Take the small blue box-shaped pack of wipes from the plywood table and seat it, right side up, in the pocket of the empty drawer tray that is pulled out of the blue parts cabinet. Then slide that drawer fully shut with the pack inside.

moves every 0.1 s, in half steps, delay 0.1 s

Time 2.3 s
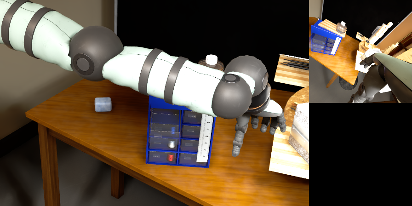C533 R557658470500600500557500582096t515488623i526605624m505606625r484606622l460602603e478602451

hold
Rm500498500
Rm500481499r501490501l500498501
Rm500456485r504458494l505476507
Rm500445462r505437467l511447495
Ri500499500m500458456r504448447l512439467
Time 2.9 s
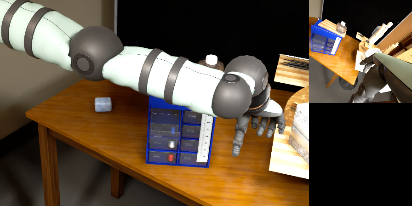C533 R557658470500600500557500582086t515488623i526605624m505573618r486578621l463588609e478602451

Rm500482468r501477457l507461453
Rr500496478l502489465
Ri500501500m500499494r500499493l499502485
Rm500500496r500500495l500501494
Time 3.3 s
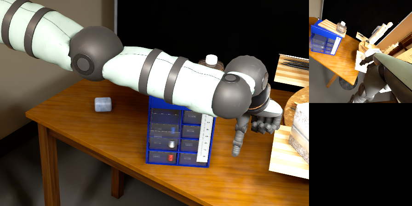C533 R557658470500600500557500582071t515488623i526604625m505544579r489540571l473536566e478602451

B500504500
Rr500501498 B500513500
B500526500
B500538500
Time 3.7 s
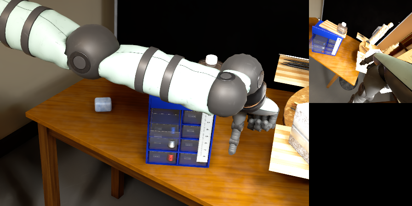C533 R555658472500600500557500582072t515488623i526605625m505544575r489540566l473537560e476602453

B500549501
B500556501
B500560500
B500562500
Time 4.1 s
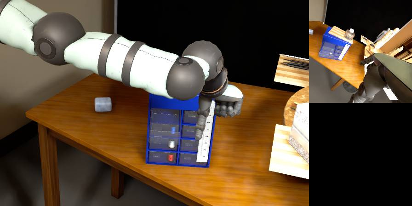C533 R536658485500600500556500583072t515488623i526605625m505544575r489540566l473537560e459602464

B500561500
B500556501
B500549501
B500540500
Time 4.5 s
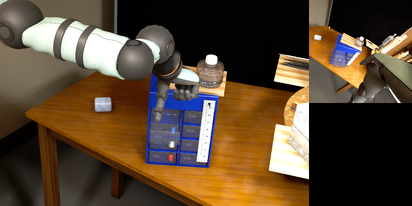C533 R517658499500600500556500583072t515488623i526605625m505544575r489540566l473537560e437602479

B500529500
B500517500
hold
hold
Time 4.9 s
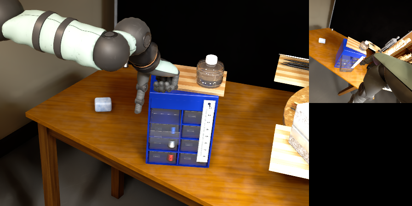C533 R505658507500600500556500583072t515488623i526605625m505544575r489540566l473537560e426602487

hold
hold
hold
R504504519500498500500t500501500i500499500
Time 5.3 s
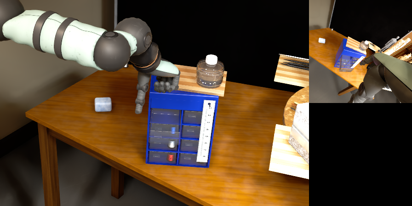C533 R506658506500600500556500583072t515488623i526605625m505544575r489540566l473537560e426602487

R507510541500494500500t500504501i500496501
R510518570500492498500t500507501i499493501
R512522586498490498500t500510501i499491501
R507522597498488498500t500511500i499489500
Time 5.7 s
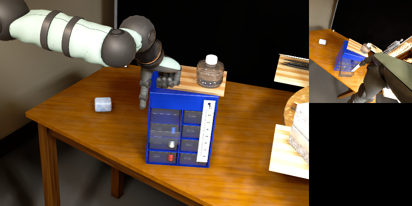C533 R507661517501600500552500585063t515493624i525599626m505544575r489540566l473537560e427604492

R505520597500488498500t500511500i499489500
R498522598500488496500t500505501i500496501m500500499
R494520600500486496500t501519500i499483500m500500497r500500498l500500498
R488522599500486496500t500502500i500498500m500499500r500500499l500500499
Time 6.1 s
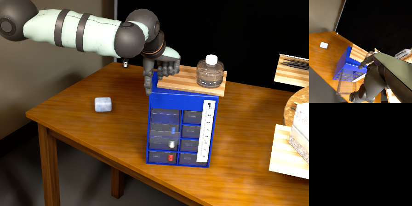C533 R508665536502600499545500589047t515504624i524588626m505544574r489540566l473537560e429610504

R485520597499488494500t500507500i500495500m500499500
R478522598499488494500t499497499i500503499m500500501r500500501l500500501
R474522598501486494500t499496499i500503499
R469524593501486492500
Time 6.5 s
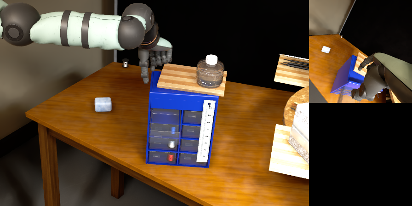C533 R504670561507600499535499594036t515512624i524582626m505543574r489540566l473537559e428619516

R465530591501488492500t500496500i500504500
R463536588501488492500
R464542584501488490500
R462552580501488490500
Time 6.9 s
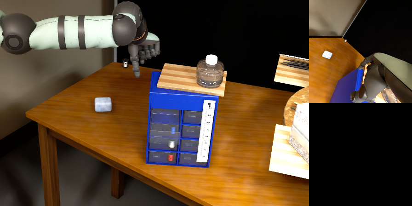C533 R497677581513599500525496597043t515507624i524587626m505544574r489540566l473537559e423630527

R463556576501488490500
R463560574501488490500
R462564570501490488500
R462566568501492488500
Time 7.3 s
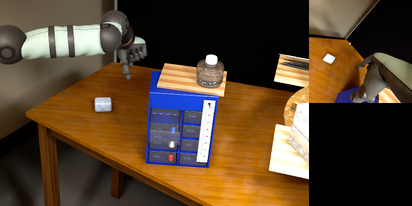C533 R489688596519598502517495598044t515507624i524587626m505544574r489540566l473537559e414642536

R460568566499492488500
R460568564500490486500
R458570564500490486500
R457570561502492486500
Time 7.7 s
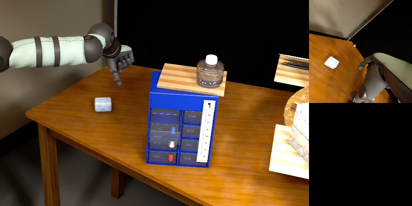C533 R480705612529596504508493599044t515507624i524587626m505544574r489540566l473537559e403653542

R455570561502492486500
R453570559500494486500
R455568559500494486500
R457564553500494486500
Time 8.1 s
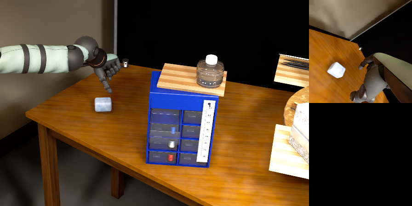C533 R472718624536593506503493600044t515507624i524587626m505544574r489540566l473537559e392659548

R463554544499494488500
R470540533499496490500
R480526520499498492500
R491514509
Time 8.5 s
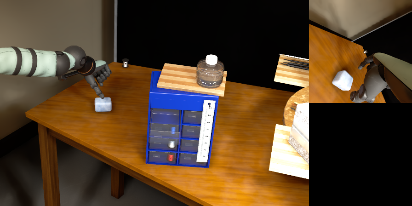C533 R463731634545589507498494600044t515507624i524587626m505544574r489540566l473537559e386662553

R498504504
hold
hold
R506518497
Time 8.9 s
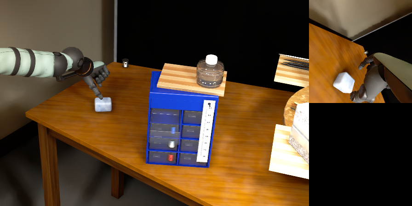C533 R462732635546589507498494600044t515507624i524587626m505544574r489540566l473537559e385662553

R511536495t500502500i500498500
R510544497t500505500i499495500
R504544500t500505500
R502536500t500504500i500495500
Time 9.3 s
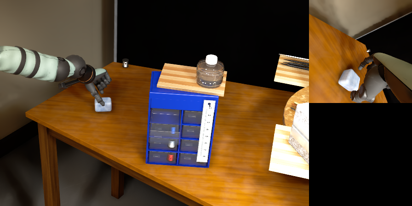C533 R464739635546589507498494600039t515509624i524584626m505544574r489540566l473537559e389658556

R500526498t500501500i500498500
R498514500t500506500i499493500m500500499r500500499l500500499
Rt500501500i500499500m500500501r500500501l500500501
R500500500t500502500i500496500m500499500r500500499l500501500
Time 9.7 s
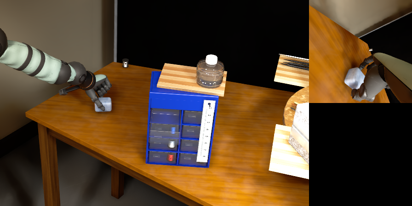C533 R464744635546589507498494600032t515514624i523578626m505544573r489540566l473537559e394653560

Rt500499500m500500501r500500501l500500501
Rt500503500i500495500
Rt500504500i500495500
Rt500505500i500495500
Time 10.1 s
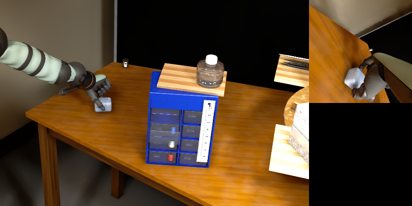C533 R464744635546589507498494600030t515514624i523576626m505544574r489540566l473538560e394653560

Rt500501500i500499500
Rt500505500i499494499m500500499r500500499l500500499
Rt501510499i499489498m500500497r500500497l500500497
Rt501515497i499485496
Rm500500497r500500497l500500497
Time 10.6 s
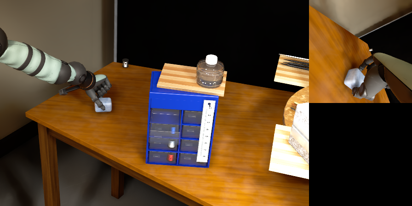C533 R464744635546589507498494600026t515517625i523572626m505544573r489540565l473538559e394653560

Rt502516497i499485496m500500497r500500497l500500498
Rm500500497r500500497l500500498
Rm500500497r500500497l500500498
Rm500500497r500500497l500500498
R500498500
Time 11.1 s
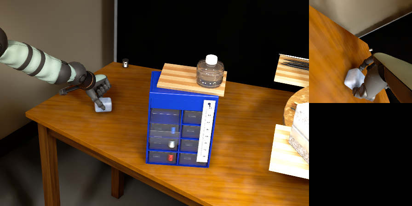C533 R464744635546589507498494600025t514517624i523571625m505544569r489540561l473538555e394653560

R502482500m500500497r500501497l500501498
R505464495
R519458476500500496500m500500497l500501498
R535458460501500492500m500501498r500501499
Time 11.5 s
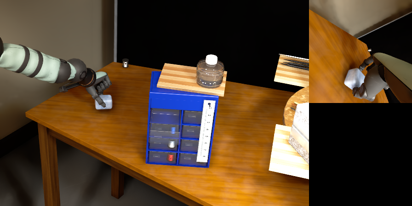C533 R464740634546589507498494600025t514517624i523571625m505544565r488541557l473538553e391657557

R543454443501500488500
R540450432500500486500m500501499r500502499l500501499
R529444425497500488500
R517436427495500489500
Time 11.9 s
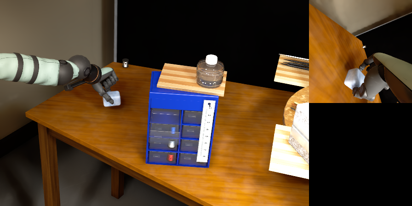C533 R473730622553585507497494600026t514517624i523571625m505545563r488542556l473539551e387663547

R506432428493502491500
R500430430493502493500
R499434437492502497500
R500442448492502499500
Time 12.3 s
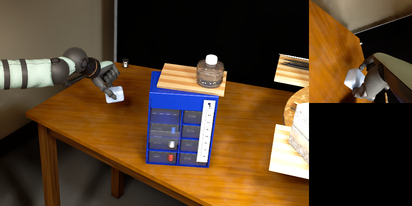C533 R475715606559581503497498600026t514517624i523571625m505545563r488543556l472540551e380669538

R502456462t504516498l500501500
R501472474496500502500
R501486488
hold
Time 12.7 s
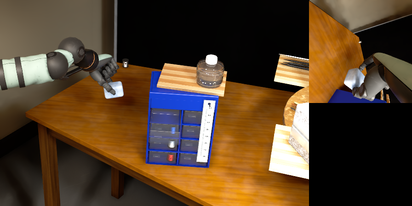C533 R475705597559581499498502600026t515517624i523571625m505545563r488543556l472540551e380670534

hold
hold
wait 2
B497496500
B488487500
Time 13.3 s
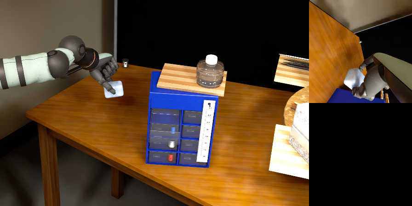C533 R475704597559581499498503600026t515517624i523571625m505545563r488543556l472540551e381669534

B479477500
B474471500
B476474500
B485484500
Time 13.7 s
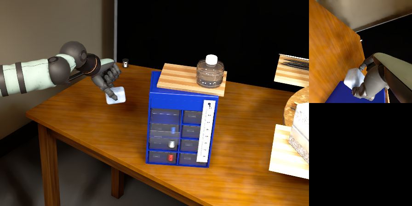C533 R478704588559581499498503600026t515517624i523571625m505545563r488543556l472540551e383669523

hold
hold
hold
hold
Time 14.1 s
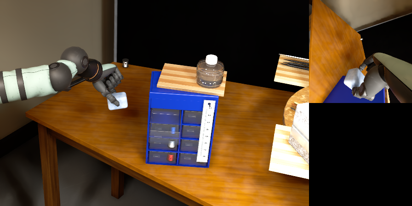C533 R479704580559581499498503600026t515517624i523571625m505545563r488543556l472540551e385669517

hold
Rt501516497
hold
hold
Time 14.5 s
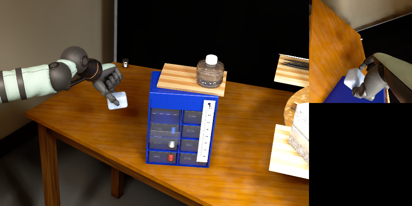C533 R479704580559581499498503600026t515517624i523571625m505545563r488543556l472540551e384669518

R502490482500502500500
R506480462502504500500
R511468439504504502500
R513458423504506502500
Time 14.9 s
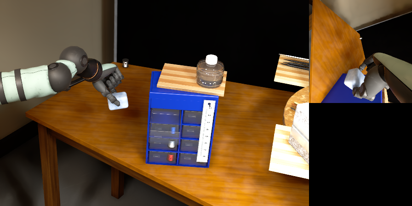C533 R480701575559581499500502600026t514518624i523571625m505545563r488543556l472540551e385669516

R516454413504508502500
R518454414504508502500
R528452415506508503500
R536452420505508505500
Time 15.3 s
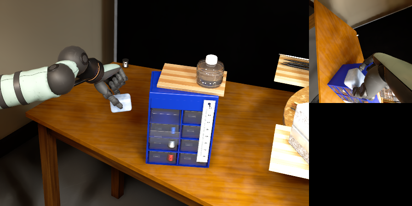C533 R484691556558581498505498600026t514518624i523571625m505545563r488543556l472540551e389668508

R553456430503508506500
R569462442503508506500t504516497
R581482461505508509500
R587504482505508511500
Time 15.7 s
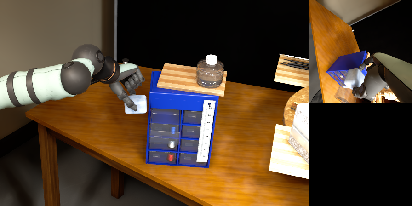C533 R494683543555584498511496599026t514518624i523571625m505545563r488543556l472540551e402659501

R582518502503506510500
R571524516501506508500
R552522520501504506500
R532516516500502504500
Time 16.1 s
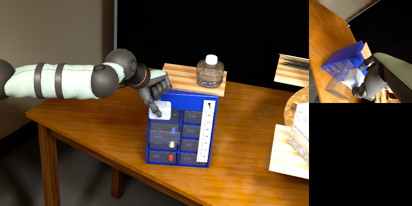C533 R513687543547588498517494598026t515517624i523571625m505545563r488543556l472540551e415647501

R515508506
hold
hold
hold
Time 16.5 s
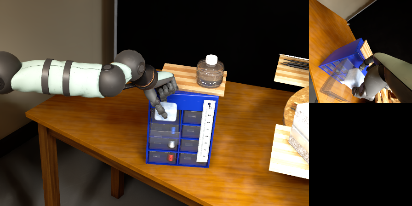C533 R516688544546589497517494598026t515517624i523571625m505545563r488543556l472540551e418643503

hold
hold
R502500502
hold
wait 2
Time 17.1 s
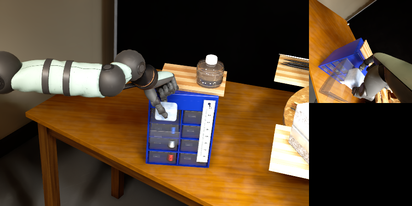C533 R516688544546589497517494598026t515517624i523571625m505545563r488543556l472540551e418643503

R500516504502500502500
R501532508
R501542508
R500544502
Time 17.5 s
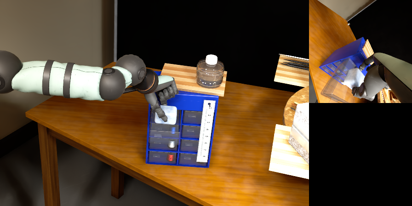C533 R516693545545589498517494598026t515517624i523571625m505545563r488543556l472540551e418643503

R500538498t501516497
R500530500
R500522500
R498516500t502512498i499489498
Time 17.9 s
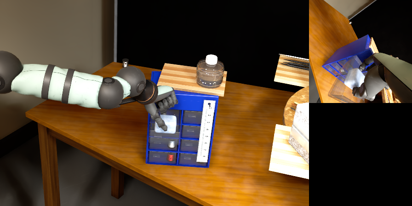C533 R516701545545589498517494598026t514518624i523571625m505545563r488543556l472540551e418644504

R500508500t501504500i500496500
Rt501500500i500501500
Rt500499500
Rt500499500
